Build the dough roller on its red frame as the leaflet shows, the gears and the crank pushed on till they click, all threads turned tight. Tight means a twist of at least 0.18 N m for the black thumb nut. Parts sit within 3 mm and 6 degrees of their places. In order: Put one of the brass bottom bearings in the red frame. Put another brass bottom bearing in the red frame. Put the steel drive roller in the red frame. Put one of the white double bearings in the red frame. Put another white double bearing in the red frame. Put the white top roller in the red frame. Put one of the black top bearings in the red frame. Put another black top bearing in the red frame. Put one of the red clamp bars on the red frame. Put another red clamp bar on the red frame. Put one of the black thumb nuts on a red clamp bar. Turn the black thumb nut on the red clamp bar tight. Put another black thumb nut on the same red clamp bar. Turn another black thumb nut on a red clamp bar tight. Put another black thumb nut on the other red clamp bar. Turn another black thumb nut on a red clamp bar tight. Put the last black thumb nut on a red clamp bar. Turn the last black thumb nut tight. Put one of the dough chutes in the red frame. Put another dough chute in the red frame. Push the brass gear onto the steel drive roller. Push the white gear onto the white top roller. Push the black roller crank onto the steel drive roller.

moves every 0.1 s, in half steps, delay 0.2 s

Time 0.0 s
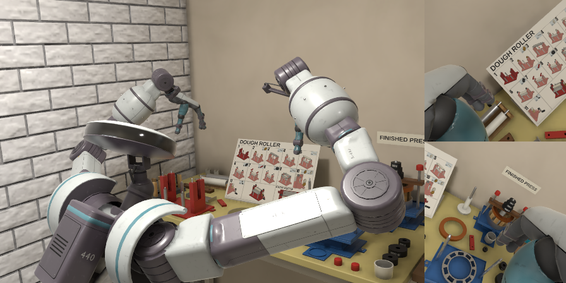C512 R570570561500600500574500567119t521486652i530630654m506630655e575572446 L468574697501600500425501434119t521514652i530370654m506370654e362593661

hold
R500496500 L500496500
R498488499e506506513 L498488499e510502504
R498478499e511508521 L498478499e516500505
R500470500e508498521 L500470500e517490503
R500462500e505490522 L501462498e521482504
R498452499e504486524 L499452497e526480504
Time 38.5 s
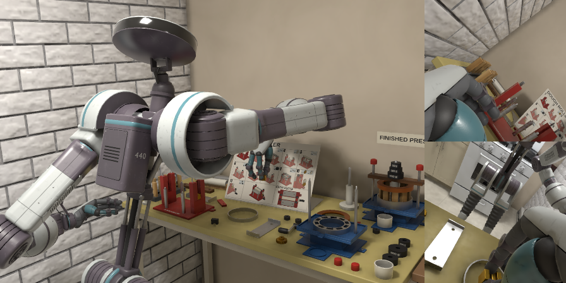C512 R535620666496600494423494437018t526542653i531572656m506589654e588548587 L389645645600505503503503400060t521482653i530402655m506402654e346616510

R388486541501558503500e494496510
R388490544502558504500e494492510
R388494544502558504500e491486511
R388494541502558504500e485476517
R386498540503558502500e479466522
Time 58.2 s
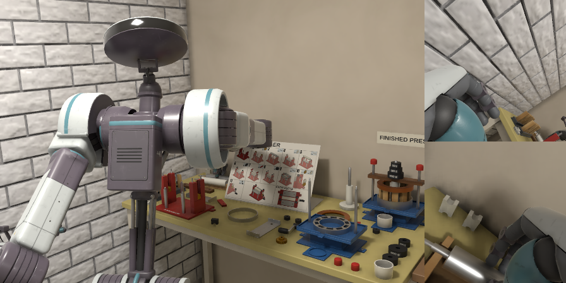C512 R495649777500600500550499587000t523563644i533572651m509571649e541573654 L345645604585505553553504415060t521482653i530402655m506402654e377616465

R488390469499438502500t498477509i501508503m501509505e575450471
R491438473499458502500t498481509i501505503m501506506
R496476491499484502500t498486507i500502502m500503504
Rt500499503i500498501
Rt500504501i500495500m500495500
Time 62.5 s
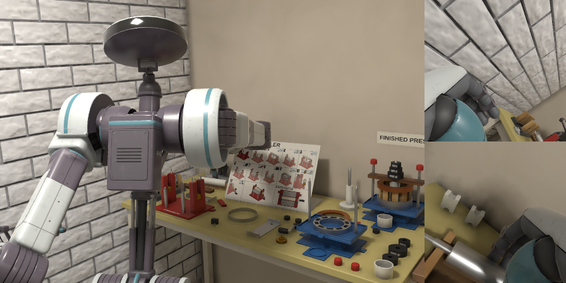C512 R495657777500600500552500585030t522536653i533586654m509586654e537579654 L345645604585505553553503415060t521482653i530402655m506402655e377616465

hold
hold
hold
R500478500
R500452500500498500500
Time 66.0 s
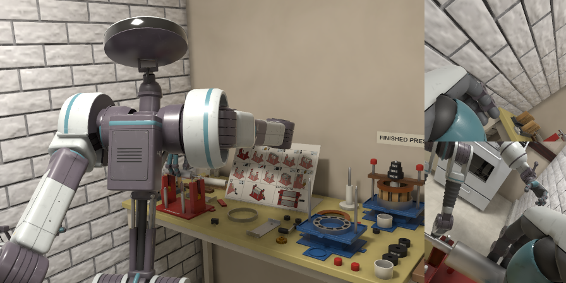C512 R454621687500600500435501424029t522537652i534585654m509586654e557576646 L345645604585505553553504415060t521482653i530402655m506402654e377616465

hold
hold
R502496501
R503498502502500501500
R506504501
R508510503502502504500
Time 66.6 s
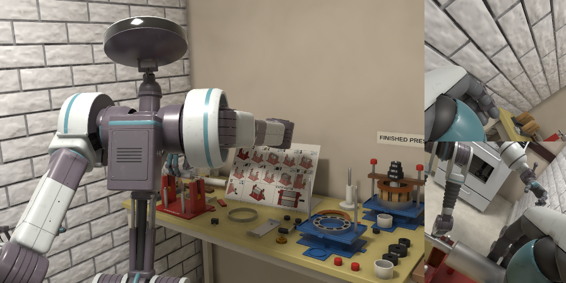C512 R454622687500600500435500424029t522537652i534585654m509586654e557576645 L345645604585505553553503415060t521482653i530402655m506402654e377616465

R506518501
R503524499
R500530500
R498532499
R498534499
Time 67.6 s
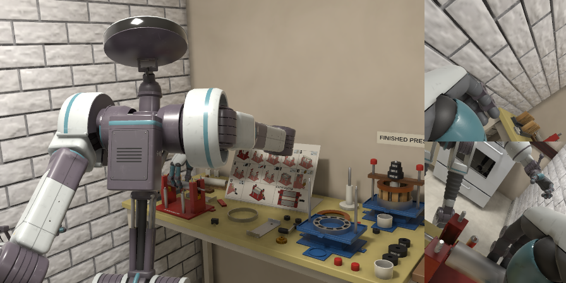C512 R455637688499600501434500425029t522537652i534585654m509586654e558584643 L345645604585505553553503415060t521482653i530402655m506402655e377616465

R498512499e498506499
R500506500e500502500
R500498500
hold
hold
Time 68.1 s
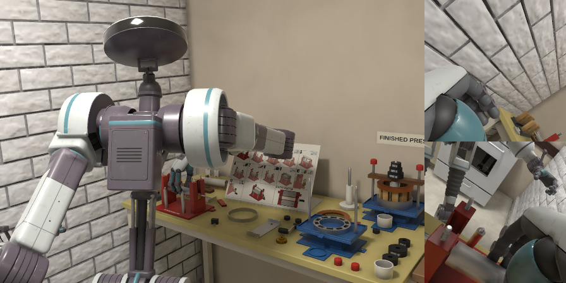C512 R455642688499600502434500425029t522537652i534585654m509586654e557586642 L345645604585505553553503415060t521482653i530402655m506402655e376616465

hold
R501500498t503522493i498487497m500488496
Rt500499500i500499500m500499500
Ri500501500m500501500
hold
Rt500501500i500501500m500501500
Ri500501500m500501500
Rt500496500i500505500m500505500
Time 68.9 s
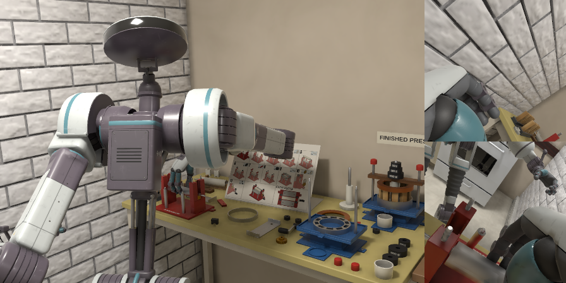C512 R455642687499600502434500425033t522534653i534587654m509588654e558586642 L345645604585505553553503415060t521482653i530402655m506402654e376616465

Rt500489500i500509500m500509500
Rt500489500i500506500m500506500
Rt500494500i500502500m500502500
Rt500499500i500498500m500498500
hold
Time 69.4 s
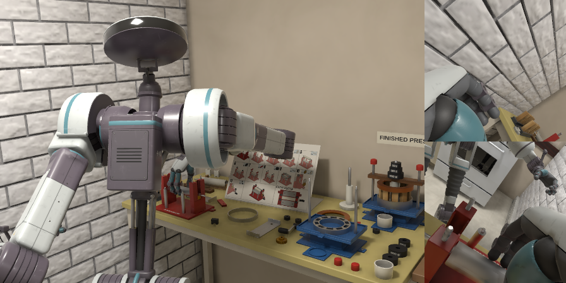C512 R455642687499600502434500425051t521524653i534595655m509595654e558586642 L345645604585505553553503415060t521482653i530402655m506402655e377616465

Ri500498500m500498500
hold
Rm500499500
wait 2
R500480500
R500456500
R499434502
R500424500e503462511
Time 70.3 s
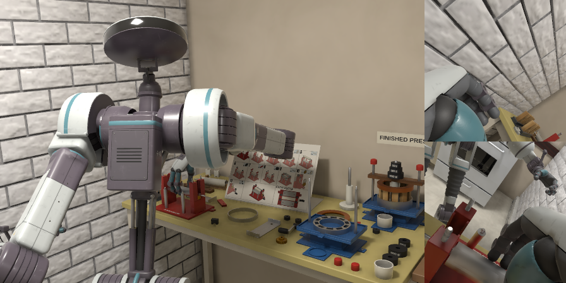C512 R456639687499600502434500425048t521524653i534592655m509592654e558584642 L345645604585505553553503415060t521482653i530402655m506402655e376616465

R500420500e503456511
R500424500e501460510
R500438500
R500456500
R500478500
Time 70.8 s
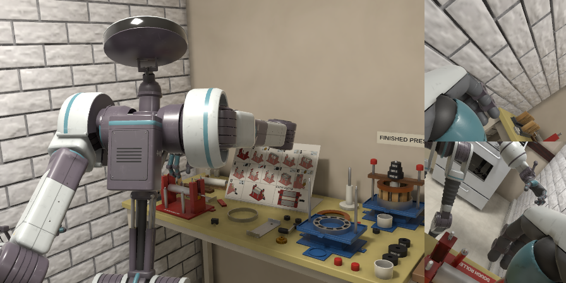C512 R455619687499600502434501425048t521524653i534592655m509592654e559574645 L345645604585505553553504415060t521482653i530402655m506402654e377616465

hold
hold
Rt507508500i496491500m497491500
Rt506511501i496488500m497486500
Rm498478491
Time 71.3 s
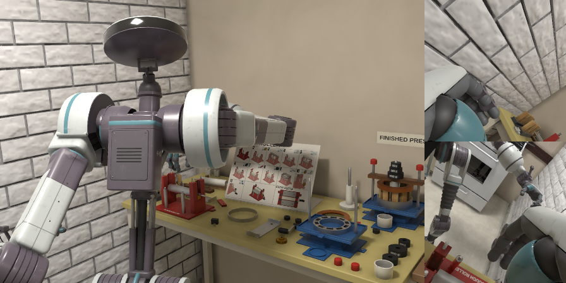C512 R456615687499600502434500425048t522524653i534592655m509592654e559573645 L345645604585505553553503415060t521482653i530402655m506402654e376616465

Rm500479490
Rm501480489
Rm501482487
Rm501483486
Rm500484485
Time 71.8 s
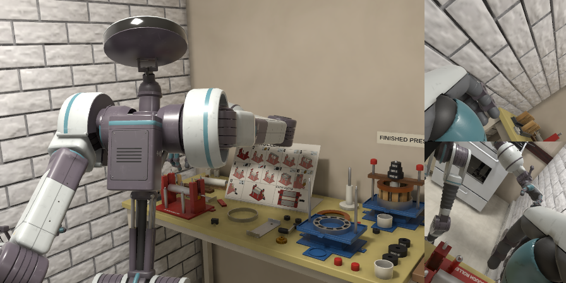C512 R456615687499600502434500425016t527534654i530580655m507561643e559573645 L345645604585505553553504415060t521482653i530402655m506402654e376616465

Rm500486484
Rm500488483
Rm500491485
Rm500496488
Rm500499491
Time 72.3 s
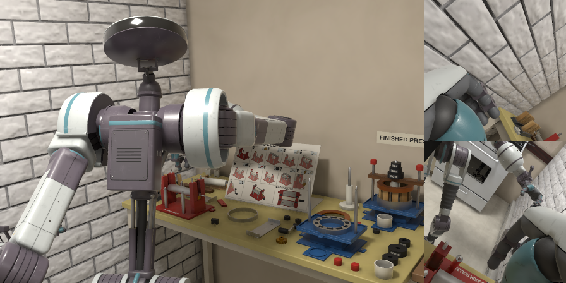C512 R456615687499600502434500425003t527535654i530580655m507537616e559573645 L345645604585505553553504415060t521482653i530402655m506402654e376616465

Rm500501492 B503505500
Rm500502493 B507513499
Rm500502493 B512521499
R491502506m500502493 B515526499
Rm500503493 B516529499
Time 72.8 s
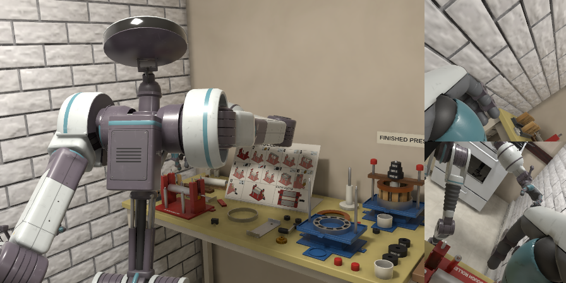C512 R454615689498600502434500425003t527534654i530580655m507536601e555573648 L343644606585505553553504415060t521482653i530402655m506402654e372616469

Rm500503494 B515527499
Rm500504494 B513522499
Rm500504494 B508515499
Rm500504495
Rm500504495
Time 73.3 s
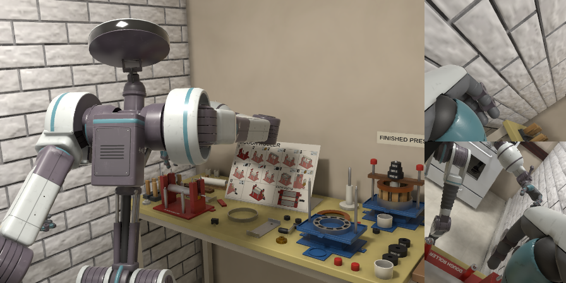C512 R440615700499600501434500425006t527534654i530580655m507541590e543573658 L330645617585505552552503415060t521482653i530402655m506402654e360616479

Rm500505495
Rm500505495
Rm500504496
hold
hold
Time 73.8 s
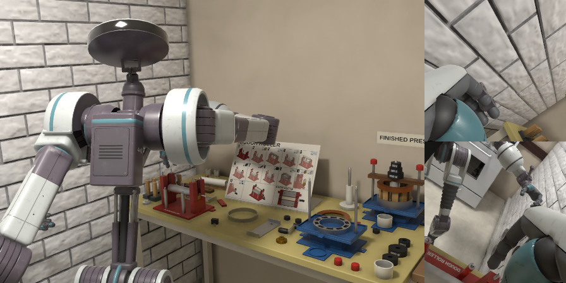C512 R441615700498600502434500425010t527534654i530580655m507548581e544573657 L330645617585505552552504415060t521482653i530402655m506402654e360616478

hold
hold
hold
hold
hold
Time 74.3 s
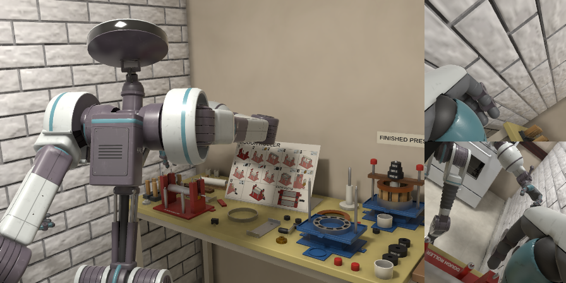C512 R441615700499600502434500425010t527534654i530580655m507550580e544573657 L330645617585505552552504415060t521482653i530402655m506402654e360616479

hold
hold
hold
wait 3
R506496520499508502500 L505500496500504500500e488492497
R516492543499518502500 L510500492500508500500e475480491
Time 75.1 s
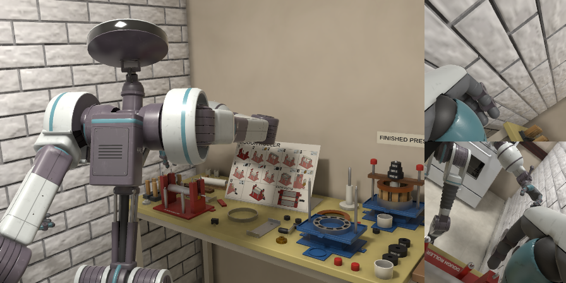C512 R440615700499600502434500425010t527534654i530580655m507550580e544573657 L330645617585505552552504415060t521482653i530402655m506402654e360616479

R527494571496538502500 L518500486500512500500e465470488
R536496593494558506500 L527500479500516500500e467470489
R542504596493566507500 L534500476500520500500e476476490
R540498591496570510500 L533498478500520500500e478486498
R537500581498572511500 L530500478500518500500e478486498
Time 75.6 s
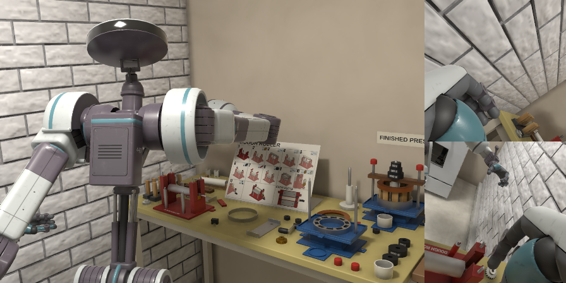C512 R448614720495600498410495457010t527534654i530580655m507550580e547573655 L336645612591505542541504409060t521482653i530402655m506402654e353609476

R534502575499572509500 L525502478500516500500e482488498
R531500571501570510500 L518500486500514500500
R530496570503570511500 L510498492
R529506567503572511500e539498468 L505502496500504500500
R530502566505572510500e537486471 L503500499
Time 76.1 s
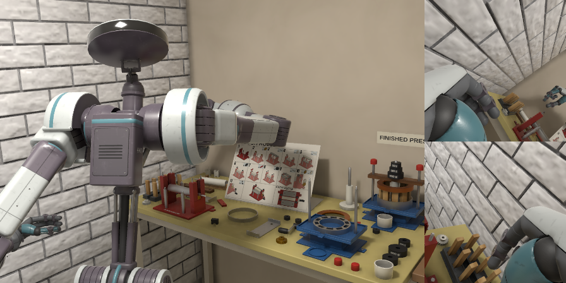C512 R456613741486599501403486521010t527534654i530580655m507550580e556574649 L342645607595505530529504405060t521482653i530402655m506402654e349607475

R529500563508570510500e532482475
R525502562508570510500
R524502560509568508500
R521502558510564506500
R521504558510564506500
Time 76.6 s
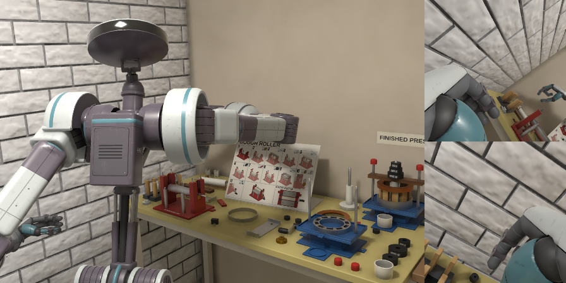C512 R464614759483597515438478575010t527534654i530580655m507550580e562570644 L342645607596505529529504404060t521482653i530402655m506402655e349607475

R521504560510566506500
R523506566511568505500
R526508572513570501500e446540535
R525512577514572500500e428536545
R526518584513572498500e411534553
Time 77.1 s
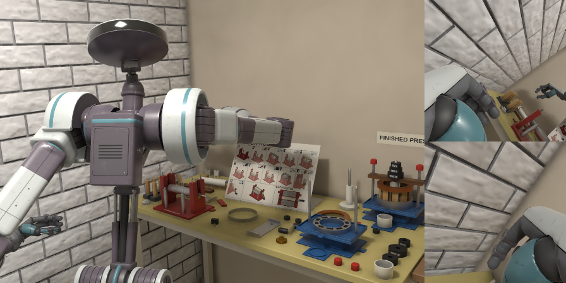C512 R471615777492595530493469595010t527534654i530580655m507550580e554577649 L343645607596505529529504404060t521482653i530402655m506402655e349607475

R527530590513572498500e392530560
R530542596512568496500e373524565
R531556594510550495500e377518553
R529576586506526494500e397518537
R527590563503510495500e421524522
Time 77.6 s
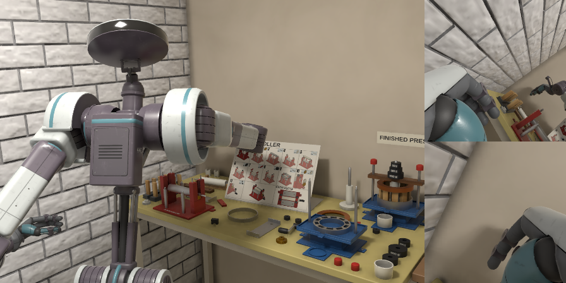C512 R480624802513592537547462580010t527534654i530580655m507550580e526583664 L342645607596505529529504404060t521482653i530402655m506402655e349607475

R516596538e441532508
R507582519e460530501
R501558506503500499500e476524497
R500530500
R498512499
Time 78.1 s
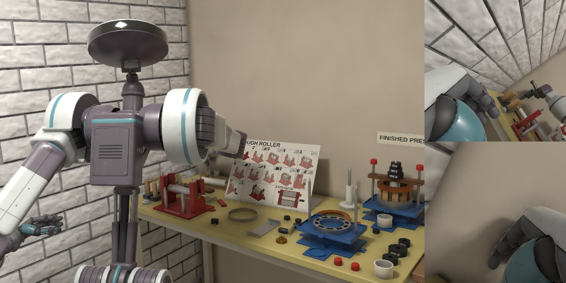C512 R484646812516592537550461577010t527534654i530580655m507550580e511590667 L342645607596505529529504404060t521482653i530402655m506402654e349607475

hold
R500502500
hold
hold
R490492501
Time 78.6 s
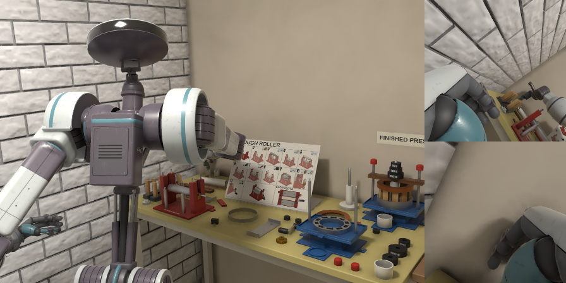C512 R484647812516591537550460577010t527534654i530580655m507550580e510590667 L342645607596505529529504404060t521482653i530402655m506402654e349607475

R478488501500498500500
R477496502
R486508500
R493508500
hold
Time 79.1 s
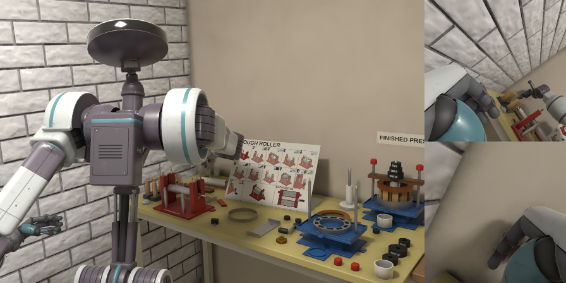C512 R480647812516591537549460578010t527534654i530580655m507550580e508590667 L342645607596505529529504404060t521482653i530402655m506402654e349607475

R500500500
hold
R498502499
R497514501500502500500
R497528501500504500500
R498540499500504500500
